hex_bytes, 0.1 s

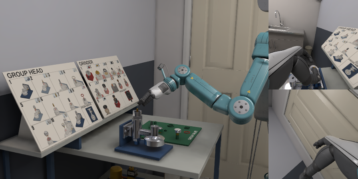R 793 122 1955, -94 1 34, 31 -32 89, 96, tips 15 -12 123, 21 106 124, 4 106 125. L 23 291 1229, -73 64 21, 28 0 96, 12, tips 17 -28 106, 18 -66 107, 7 -43 73. Base. Camera 485, 0 19 98, 100 -1 0

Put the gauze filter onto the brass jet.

8008008008008008000008008008008008008008008008007BB90F81C7037FE8D9DC3800800800800800800800800800800800800
